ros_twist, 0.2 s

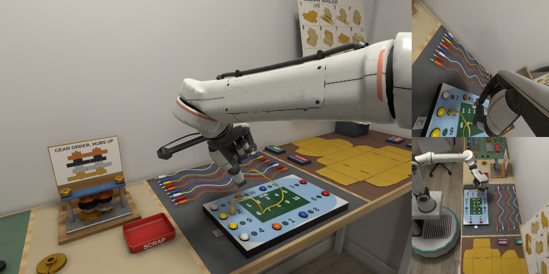R 564 -41 106, -16 -43 -89, 89 -45 6, 0, tips 24 53 154, 26 76 157, 9 64 90, -14 60 80, -31 59 73. Base. Camera 91 312 419, 84 -45 -31, -48 -88 -3

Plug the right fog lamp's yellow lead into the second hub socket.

twist: {linear: {x: -0.046, y: -0.100, z: 0.010}, angular: {x: -0.44, y: 0.21, z: -0.49}}
gripper: {position: 0.000}
thumb: {thumb_x: 0.000, thumb_y: 0.000, thumb_z: 0.000}
index: {index_x: 0.000, index_y: 0.000, index_z: 0.000}
middle: {middle_x: 0.000, middle_y: 0.000, middle_z: 0.000}
ring: {ring_x: 0.000, ring_y: 0.000, ring_z: 0.000}
little: {little_x: 0.000, little_y: 0.000, little_z: 0.000}
cmd_vel: {linear: {x: 0.000, y: 0.000}, angular: {z: 0.00}}
